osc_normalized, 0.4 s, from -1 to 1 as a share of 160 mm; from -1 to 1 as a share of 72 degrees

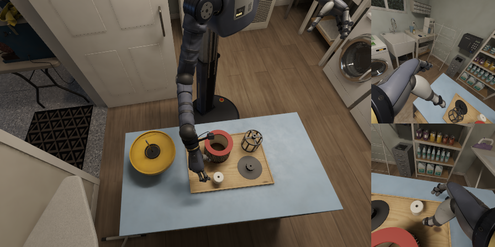R 527 -538 964, 32 33 -89, 72 -70 0, 76, tips 15 1 125, 24 90 126, 6 93 125, -10 40 67, -21 39 60. L 479 72 1380, 39 -65 -65, -88 -47 -5, 96, tips 15 12 123, 21 -106 124, 4 -106 125, -13 -107 122, -28 -104 102. Base. Camera 702 -729 1863, -43 25 -87, 60 80 -6

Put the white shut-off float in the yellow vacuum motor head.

[0.000, -0.001, -0.049, 0.000, 0.000, 0.000, -0.12, 0.000, 0.061, -0.006, -0.003, -0.042, -0.002, 0.000, -0.047, -0.005, 0.000, 0.000, -0.006, 0.001, 0.002, -0.008, 0.000, 0.000, 0.000, 0.000, 0.000, 0.000, -1.00, 0.000, 0.000, 0.000, 0.000, 0.000, 0.000, 0.000, 0.000, 0.000, 0.000, 0.000, 0.000, 0.000, 0.000, 0.000, 0.000, 0.000, 0.000]
